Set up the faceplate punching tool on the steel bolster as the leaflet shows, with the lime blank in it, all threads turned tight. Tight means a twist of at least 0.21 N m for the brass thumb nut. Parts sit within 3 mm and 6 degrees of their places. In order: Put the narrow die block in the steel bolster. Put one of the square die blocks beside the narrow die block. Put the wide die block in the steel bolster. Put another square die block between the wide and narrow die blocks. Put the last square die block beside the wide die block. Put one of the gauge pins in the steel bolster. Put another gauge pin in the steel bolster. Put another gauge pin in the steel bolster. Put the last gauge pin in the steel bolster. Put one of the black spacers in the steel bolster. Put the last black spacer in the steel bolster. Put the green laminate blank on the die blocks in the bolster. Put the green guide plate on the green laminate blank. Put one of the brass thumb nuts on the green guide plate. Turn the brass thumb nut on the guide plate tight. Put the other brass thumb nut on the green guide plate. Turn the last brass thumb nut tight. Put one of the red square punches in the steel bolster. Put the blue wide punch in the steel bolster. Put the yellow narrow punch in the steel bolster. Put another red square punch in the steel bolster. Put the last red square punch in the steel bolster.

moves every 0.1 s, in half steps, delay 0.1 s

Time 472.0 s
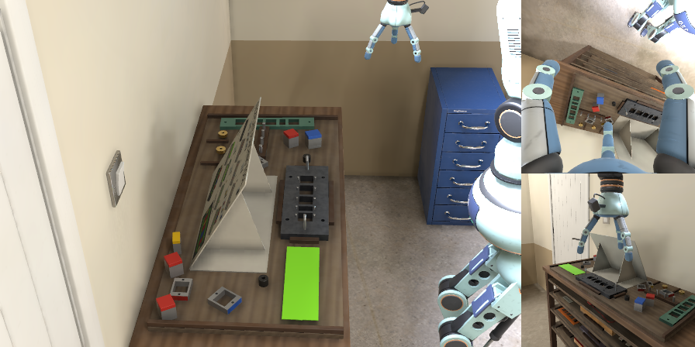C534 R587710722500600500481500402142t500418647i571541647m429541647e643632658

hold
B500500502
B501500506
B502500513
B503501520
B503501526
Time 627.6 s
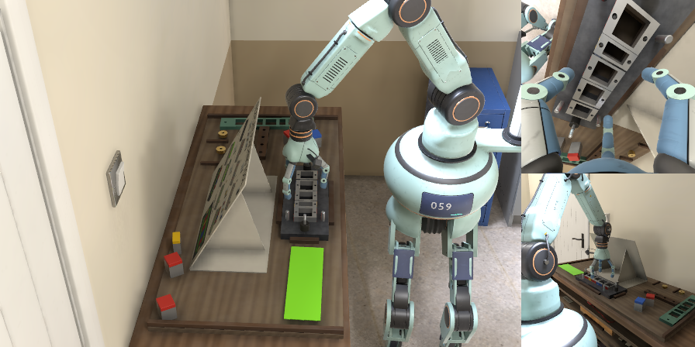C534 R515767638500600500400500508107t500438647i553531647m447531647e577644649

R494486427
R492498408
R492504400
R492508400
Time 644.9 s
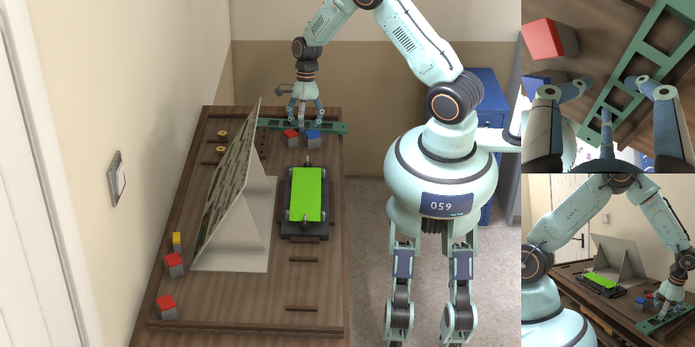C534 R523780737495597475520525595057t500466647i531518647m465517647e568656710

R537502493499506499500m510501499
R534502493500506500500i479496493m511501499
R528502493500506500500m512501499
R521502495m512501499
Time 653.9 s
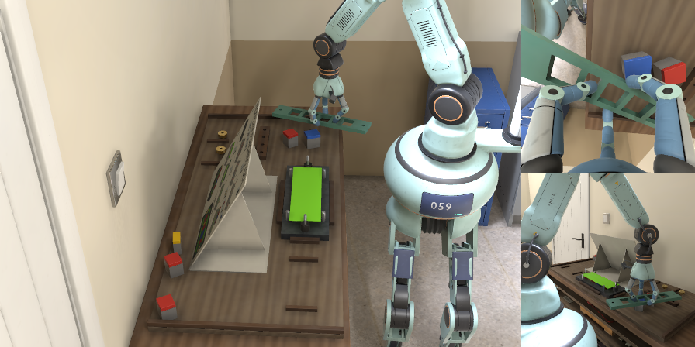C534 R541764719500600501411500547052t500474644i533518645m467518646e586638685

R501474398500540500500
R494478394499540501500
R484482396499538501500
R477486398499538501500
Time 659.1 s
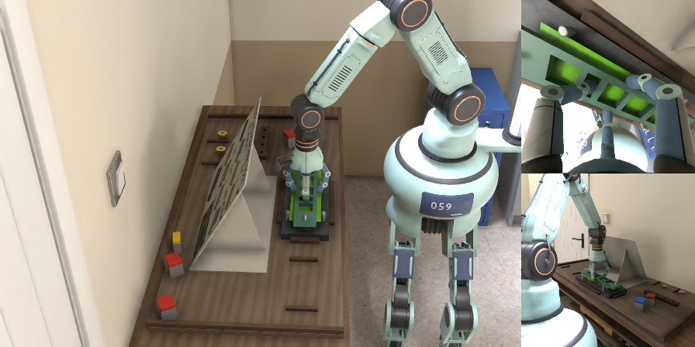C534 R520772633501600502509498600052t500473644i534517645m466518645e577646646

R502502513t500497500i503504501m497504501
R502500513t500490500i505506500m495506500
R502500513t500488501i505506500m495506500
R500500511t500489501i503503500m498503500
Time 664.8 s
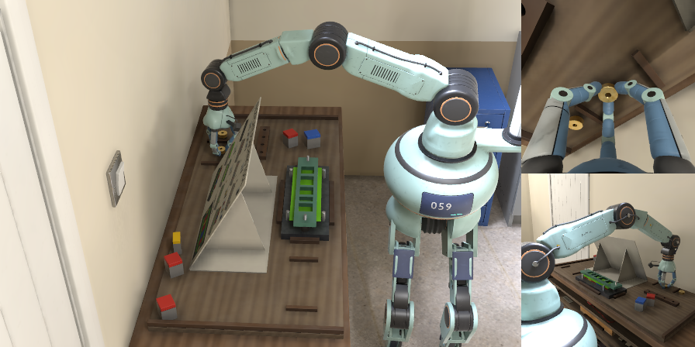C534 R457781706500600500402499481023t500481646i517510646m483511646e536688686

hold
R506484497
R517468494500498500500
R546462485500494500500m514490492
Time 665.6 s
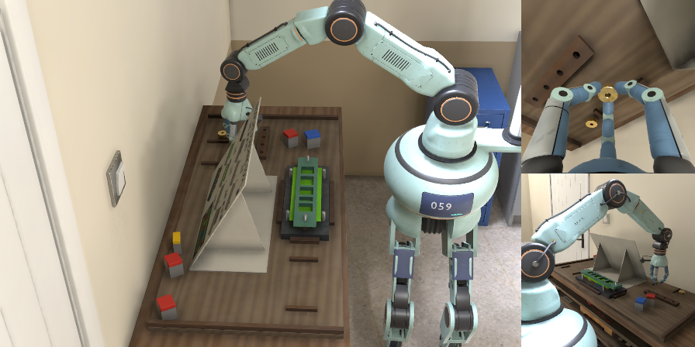C534 R471772701499600500403499475023t500481646i516510646m483510646e546669681

R593468464500486497500
R592468457500484497500
R588470448500480500500
R580474437500474500500
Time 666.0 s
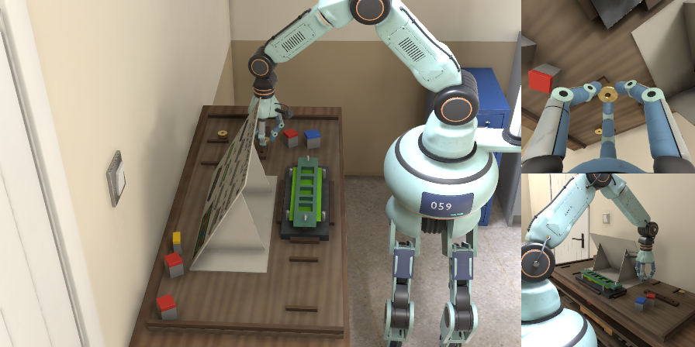C534 R492765692499600500406499465023t500481647i516510646m483510646e561652674

R571476426500468497500
R557482414500462497500
R544488405500458497500
R530492400500454497500
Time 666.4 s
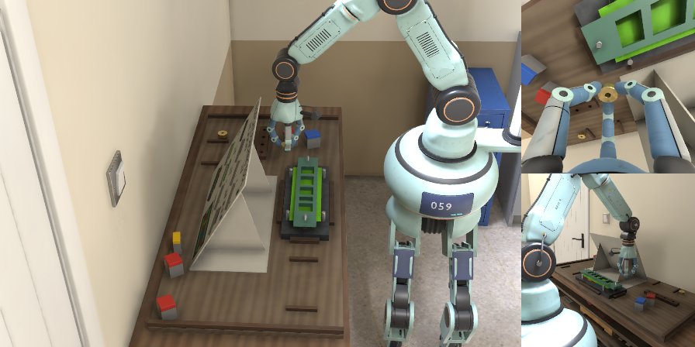C534 R508760674499600500420499441023t500481647i516510646m483510646e575643666

R520496396499452499500i483488489m519486488
R513500395499452499500
R510500395500452500500
R510498395500452500500
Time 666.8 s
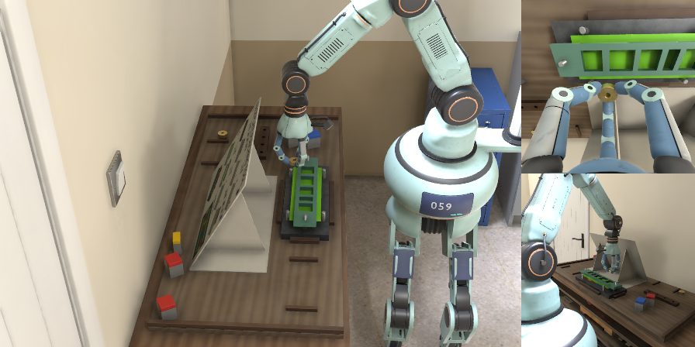C534 R513759651500600500446500416022t500481647i516510646m483510646e580641657

R511498393499452499500i484487490
R513500395499452499500
R511500396497452500500
R510500398497454500500
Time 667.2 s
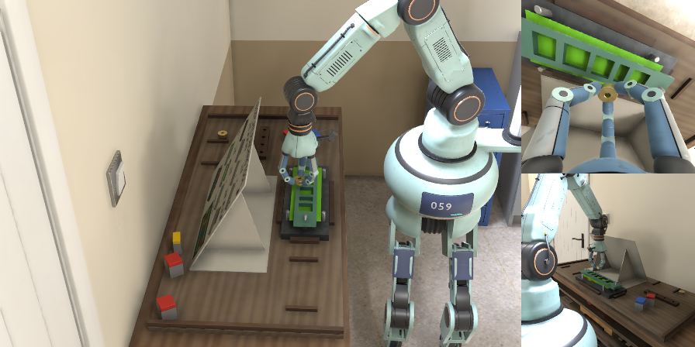C534 R515759628500600501479501402022t500481647i516509646m483510646e581643648

R510500401500456500500
R509504416500462500500
R507506433497468500500
R504512457497480500500
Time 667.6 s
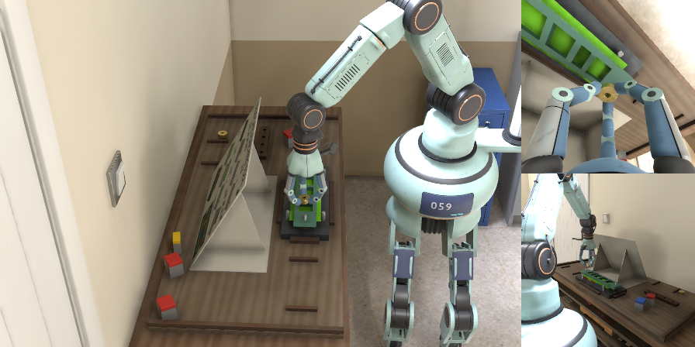C534 R517759610500600501508501400022t500481647i516509646m483510646e581646640

R503516476500488500500
R501512490
hold
hold
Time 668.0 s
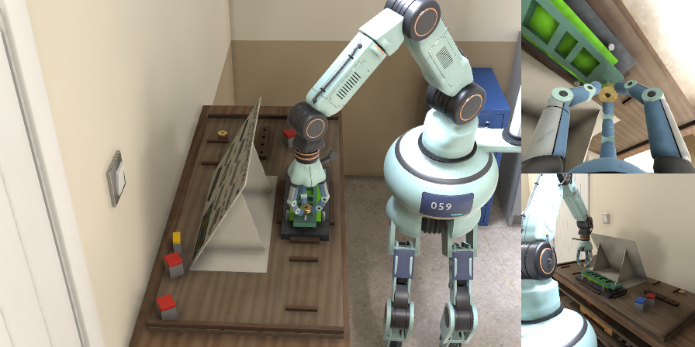C534 R518762604500600501519501402022t500481647i516509646m483510646e579648636

hold
R499506499500500503500
R499512499502500504500t499518491i485487491m519486488
R499514499
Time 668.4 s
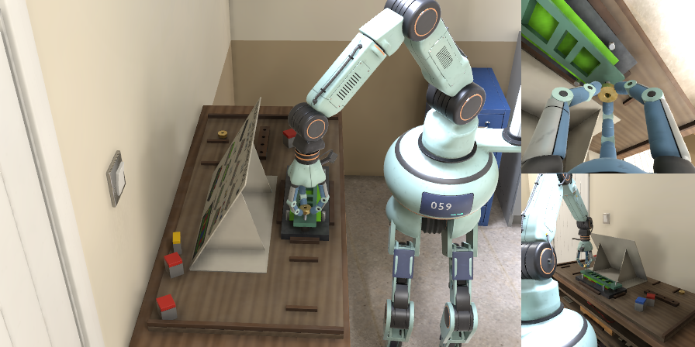C534 R517763604499600500519501402022t500481647i516509646m483510646e579648636

R500514500
R500516500499502501500
R500514500
R500508500500500500500
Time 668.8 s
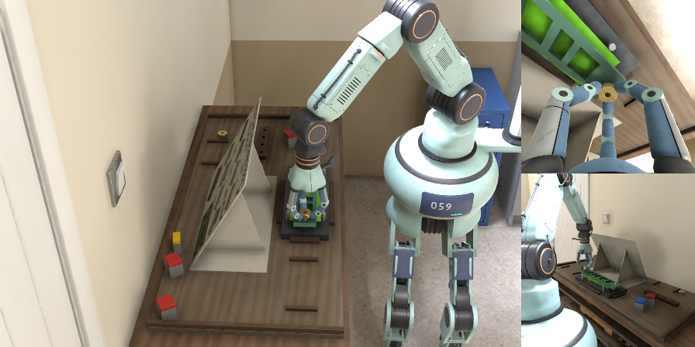C534 R517766603498600501518501402023t500481647i517509646m483510646e578649635

R500502500
hold
hold
R500502500500546500500
R500502500497594500500t499517491i485487491m517486489
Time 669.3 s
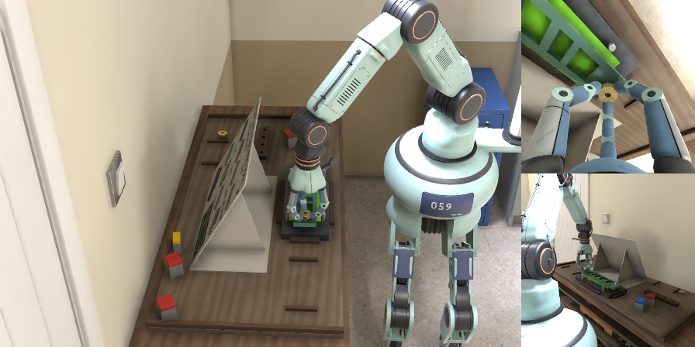C534 R517767603498600501514501401023t500481647i517509646m483510646e578649635

R500502500497612500500
R500502500497612500500
R500502500497612500500t499517492i485489491
R501502501497614500500
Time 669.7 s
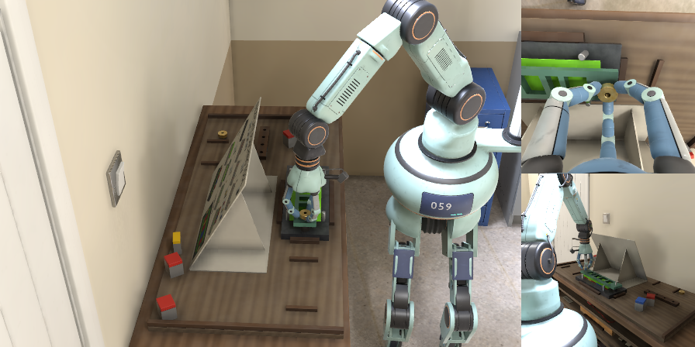C534 R517767603498600501437500422023t500481646i517509646m483510646e578650635

R501502501497612500500
R500502500497610500500
R500500500497612500500
R500500500497612500500
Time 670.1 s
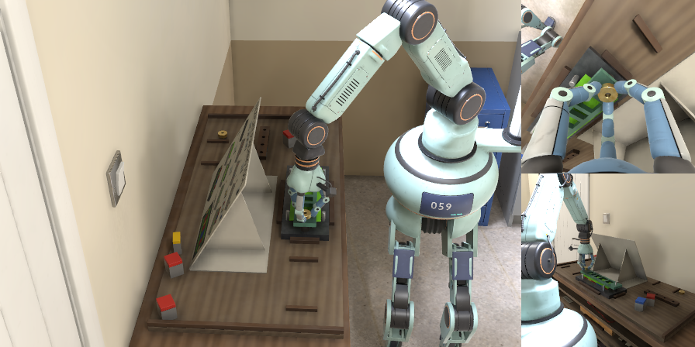C534 R517767604499600501400499495023t500481646i517509646m483510646e578650635

R501502499497614500500
R501502499497614500500
R501500499497612500500
R501500499497612500500
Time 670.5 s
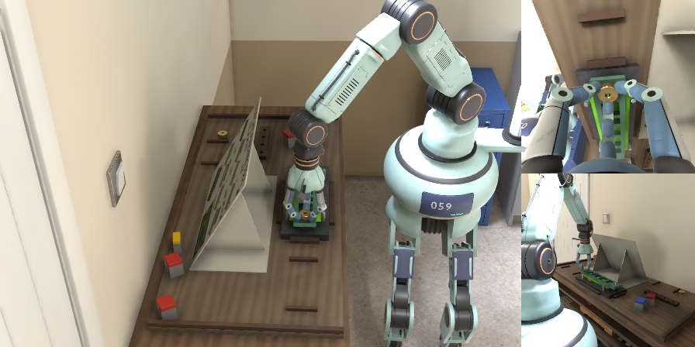C534 R517767604499600500431499572023t500481646i517509646m483510646e578650635

R500500500497612500500
R500500500499612499500
R501500499499612499500
R500500497499614499500t499517492i485489492m516485490
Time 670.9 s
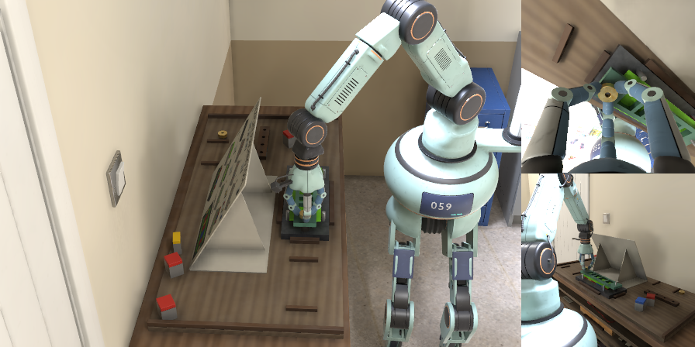C534 R517767604500600500507500600023t500481646i517509646m483510646e577650635

R499500499500612500500
R499500499500604500500
R500500500500566500500
R500500500
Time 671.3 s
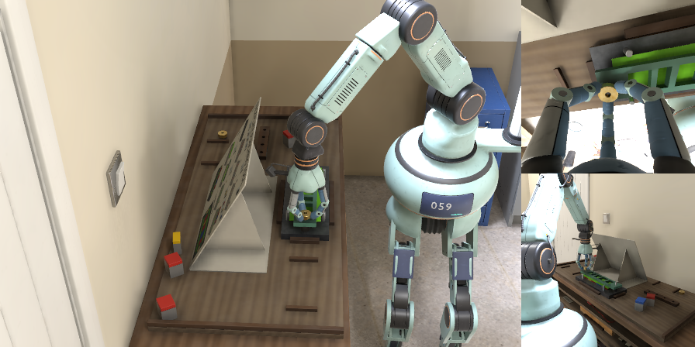C534 R517767604500600500571500571023t500481646i518509646m483510646e577650635

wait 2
Rt500509496i492495496m508492495
Rt500501500i499500500m501500500
Rt500498500i502501500m498501500
Rt500496500i504502500m497502500
Rt500494500i505503500m495502500
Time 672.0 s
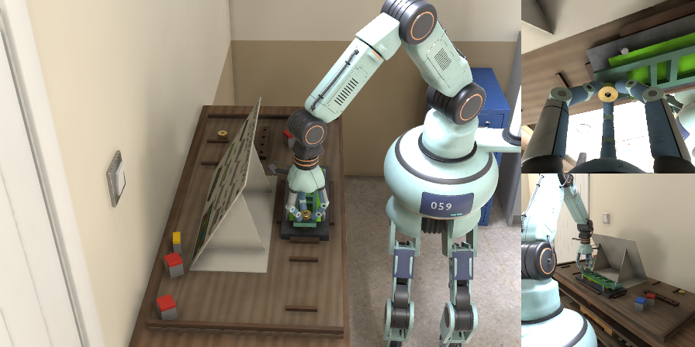C534 R517767604500600500578500563026t500479647i519510647m482511647e577650635

Rt500494500i505503500m495503500
Rt500497500i503502500m497502500
Ri501501500
R500500500500474500500
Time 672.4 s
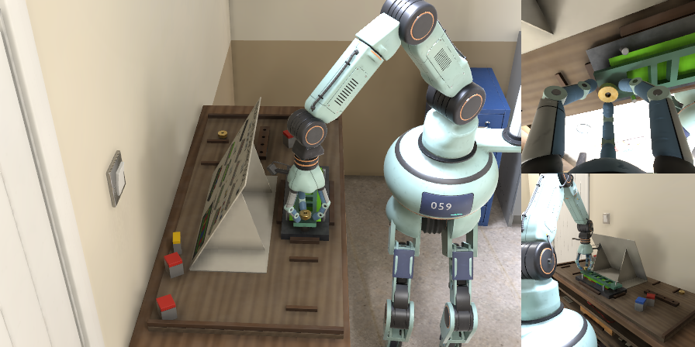C534 R517767604500600500578500563038t500473647i524513647m477514646e577650635

R500500500500428500500
R500500500500396500500
R500500500500386500500
R500500500500384500500
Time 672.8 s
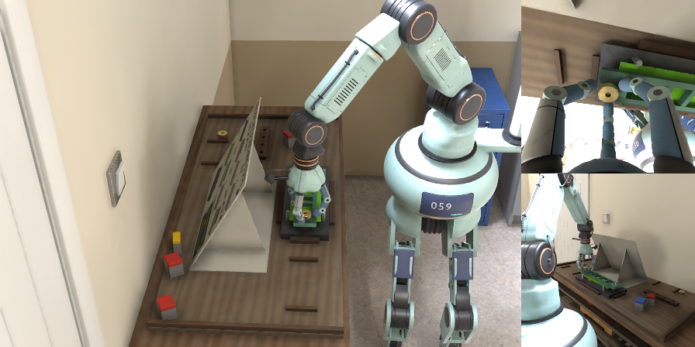C534 R517767604500600500532500595038t500473647i524513647m477514646e577650635

R500500500500384500500
R500500500501384501500
R500500500501386501500
R500500500500386500500
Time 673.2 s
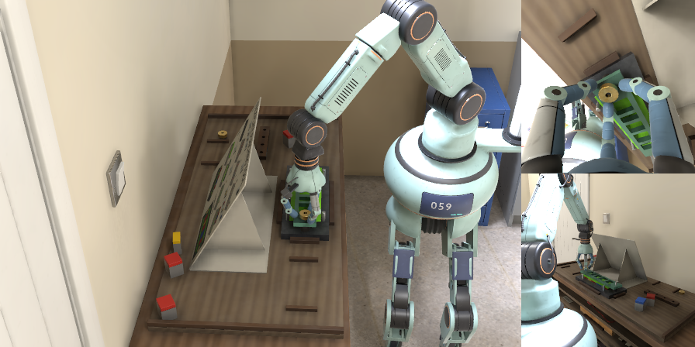C534 R517767604500600500448500586038t500473647i524513647m477514646e577650635

R500500500500384500500
R499500501500382500500
R500500500500384500500
R500500500500384500500
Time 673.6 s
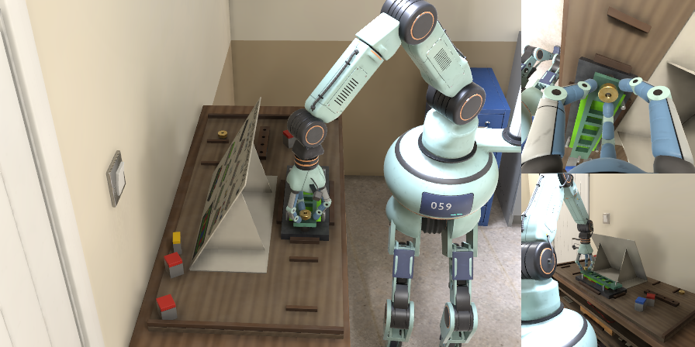C534 R517767604500600500401500515038t500473647i524513647m477514646e577650635

R500500500501384501500
R500500500501384501500
R500500500500384500500
R500500500500384500500
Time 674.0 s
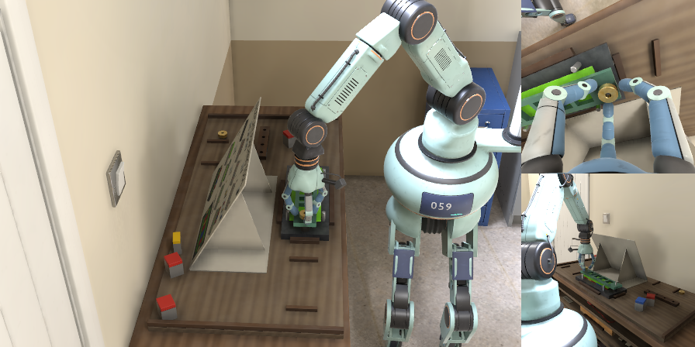C534 R517767604500600500418499443038t500473647i524513647m477514646e577650635

R500502500501384501500
R500500500501384501500
R500500500501386501500
R500500500501386501500
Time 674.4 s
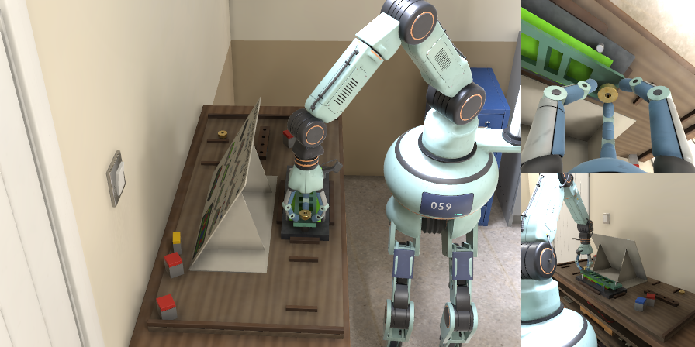C534 R517767604500600500502500400038t500473647i524513647m477514646e577650635

R501500501503384500500
R501500501501384499500
R500500500500382500500
R500500500500384500500
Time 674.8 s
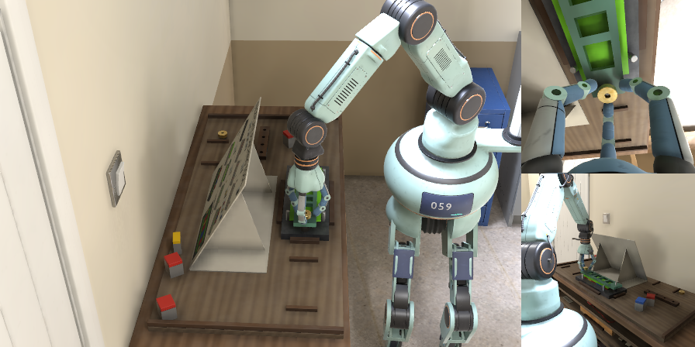C534 R517767604500600500578500437038t500473647i524513647m477514646e577650635

R500500500501384501500
R500500500501410501500t500506500i495498500m504497500
R500500500500456500500
Rt500506500
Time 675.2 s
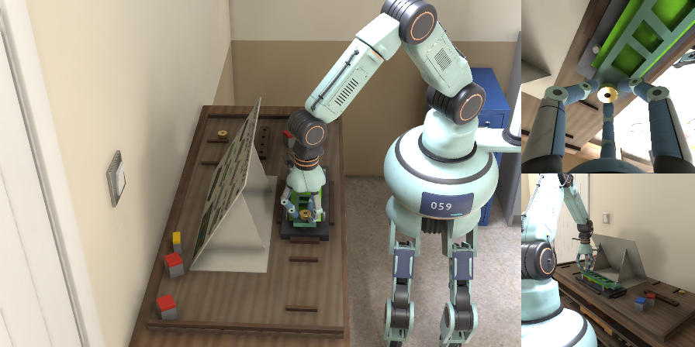C534 R517767604500600500600500504033t500476647i522512647m479513647e577650635

Rt500506500i496497500m504498500
Rt500501500i496497500m504498500
Ri496497500m504498500
Rt500506498i496498498m504498498
Rt500513495i489494494m511494494
Rt500518492i482490490m517490490
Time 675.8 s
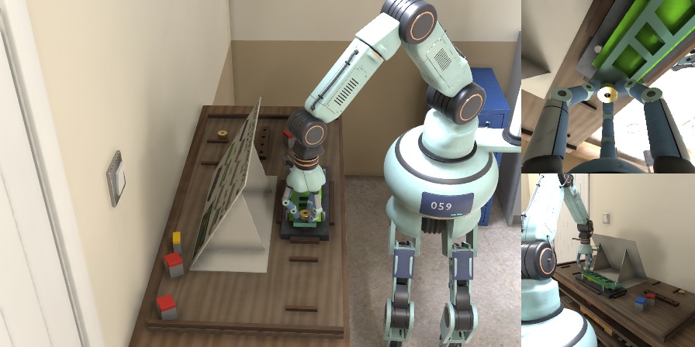C534 R517767604500600500600500505026t500478647i518510647m482510647e577650635

Ri481489489m518489489
R501500499500526500500t500517492i482489489
R501500499500572500500m517489490
R500498500500604500500
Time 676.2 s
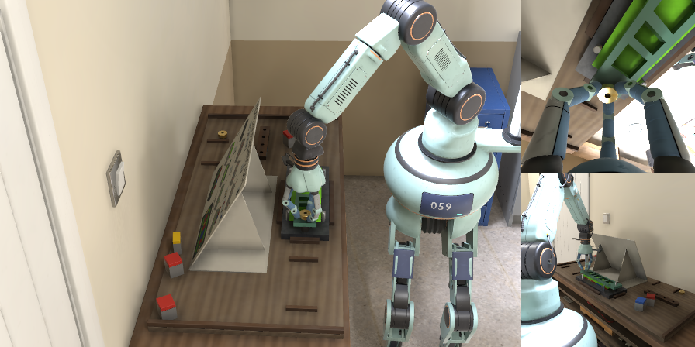C534 R517767604500600500600500498022t500481647i517510646m484510646e577650635

R500498500499614499500
R500500500497616500500
R500500500500618500500
R500498500500616500500t500516492m515487490
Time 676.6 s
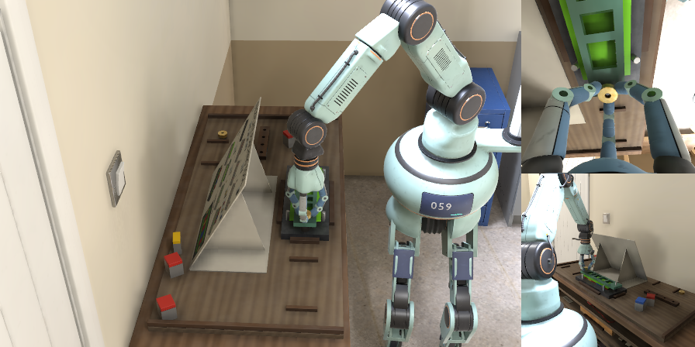C534 R517767604500600500567500426022t500481647i517510646m484511646e577650635

R500498500499616499500
R501500501499616499500
R501500501499616499500
R500498500500616500500
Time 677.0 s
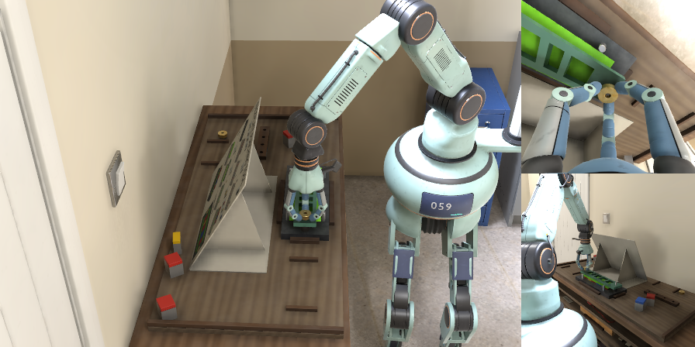C534 R517767604500600500497500400022t500481647i516510646m484511646e577650635

R500498500500616500500
R501498501499614499500
R501498501497616500500i483488490m516487490
R501500501500616500500
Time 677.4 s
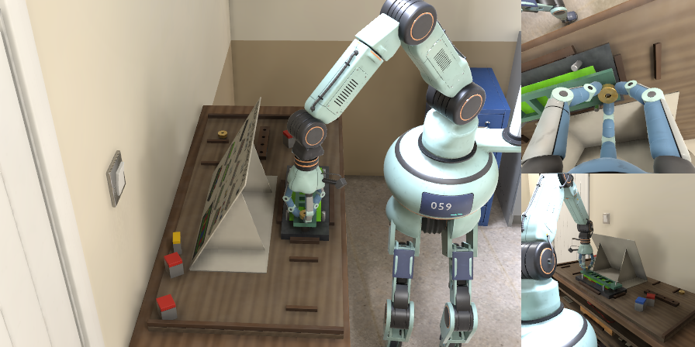C534 R517767603500600500422500438023t500481647i516510646m483511646e577650635

R501498501500616500500
R501498501500616500500
R501500501499616499500
R501500501499616499500
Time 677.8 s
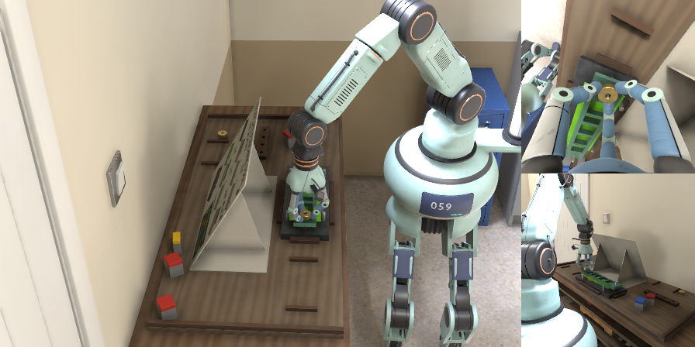C534 R517767604500600500402500520023t500481646i517510646m484511646e577650635

R501498501500616500500i483487489m515486490
R503498500500616500500
R503500500500616500500
R503500500500616500500
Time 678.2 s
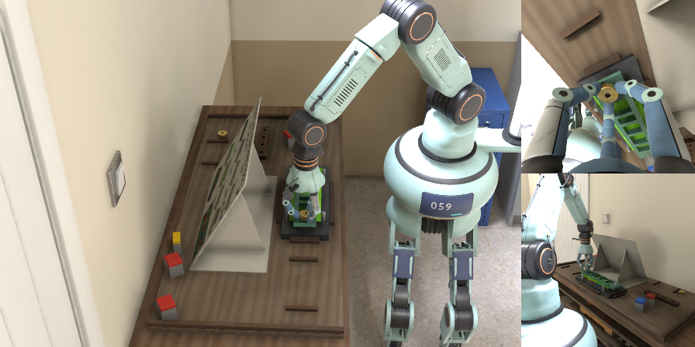C534 R517767604500600500462500593023t500481647i517510646m484511646e577650635

R503498500500616500500
R501498499499616499500
R501500499499616499500i482489489m514486491
R501498499500590500500
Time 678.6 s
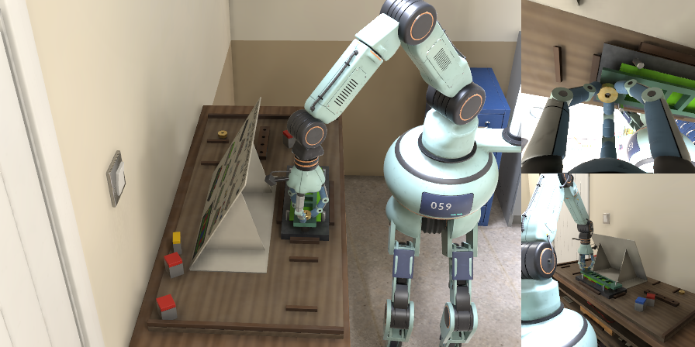C534 R517767604500600500546500589023t500481647i517509646m484510646e577650635

R501498499500544500500
R501498499500512500500
hold
hold
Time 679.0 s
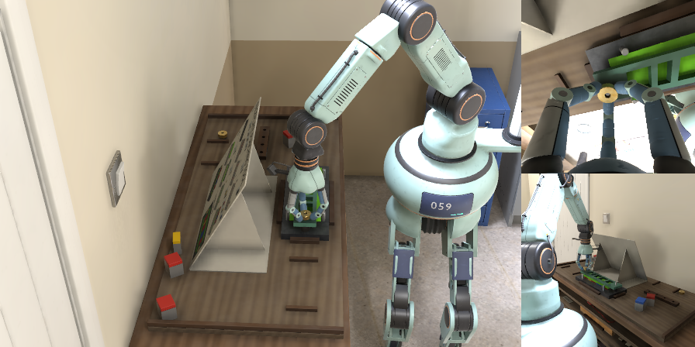C534 R517767604500600500578500562023t500481647i517509646m484510646e577650635

Rt500508497i491494496m507492496
Rt500499500i499500500m501500500
Rt500498500i502501500m498501500
R500500500t500496500i503502500m496502500
Rt500494500i505503500m494503500
Rm495502500
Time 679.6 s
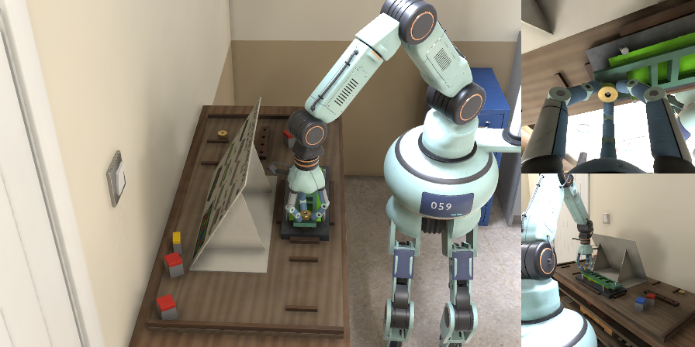C534 R517767604500600500578500562029t500477647i520511647m481512646e577650635

hold
Ri501501500
R500500500500474500500
R500500500500428500500
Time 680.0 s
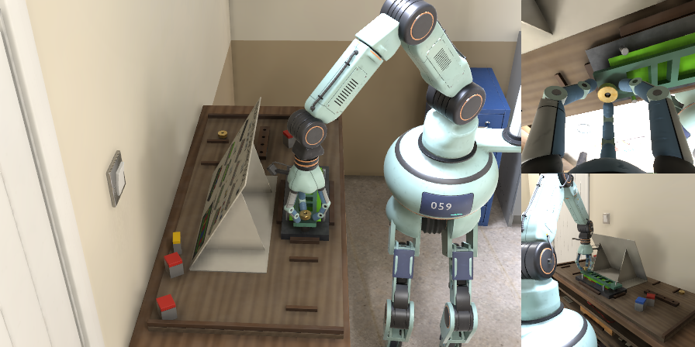C534 R517767604500600500577500564038t500472647i523513647m477513646e577650635

R500500500501396501500
R500500500501386501500m499500501
R500500500500384500500
R500500500500384500500
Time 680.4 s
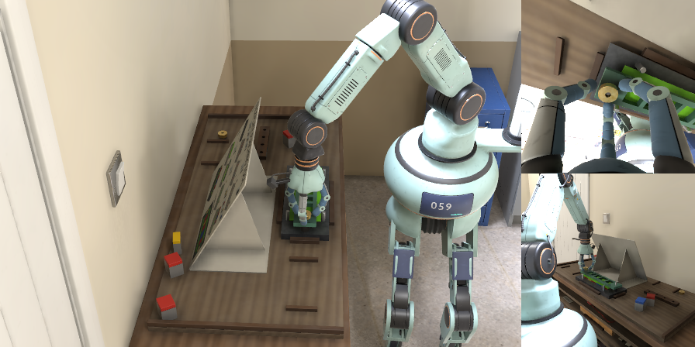C534 R517767604500600500511500599038t500472647i523513647m477514647e577650635

R500500500500384500500
R500500500500384500500
R500500500501384501500
R500500500501386501500
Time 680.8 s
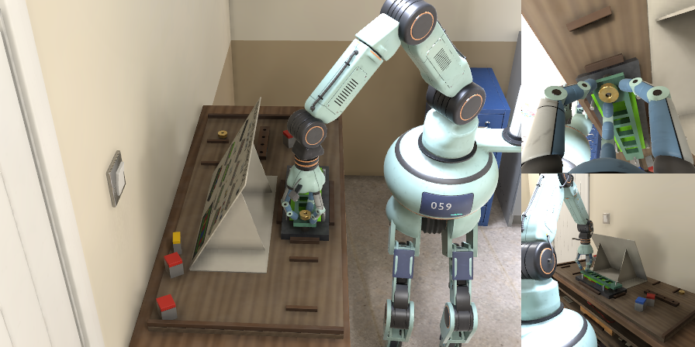C534 R517767604500600500431500572039t500472647i523513647m476514647e577650635

R500500500500384500500
R500500500500384500500
R500500500500384500500
R500500500501384501500
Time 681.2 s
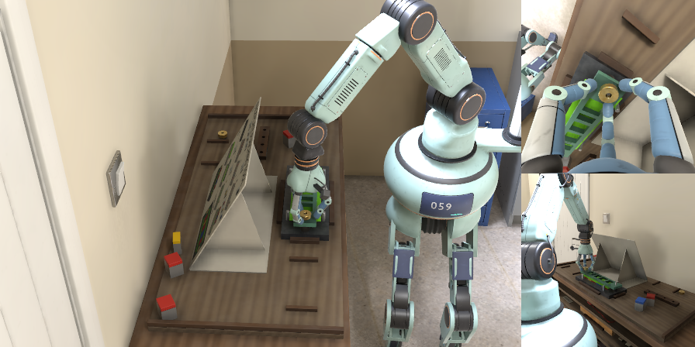C534 R517767604500600500400500493039t500472647i523513647m476514647e577650635

R500500500501384501500
R500500500500386500500
R500500500500384500500
R500500500501384501500
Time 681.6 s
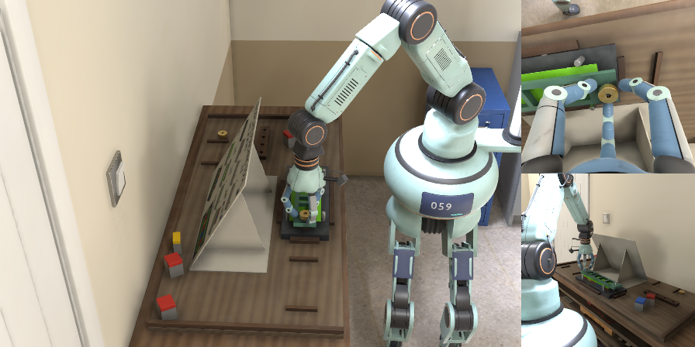C534 R517767604500600499441499420039t500472647i523513647m476514647e577650635

R500500500501384501500
R500500500501384501500
R500500500501384501500
R500500500501384501500
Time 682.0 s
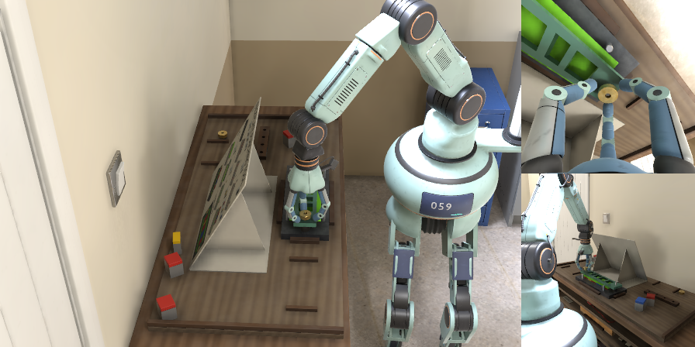C534 R517767604500600500512500401039t500472647i523513647m476514647e577650635

R500500500503384500500
R500500500501386499500
R500500500500384500500
R500500500499384501500
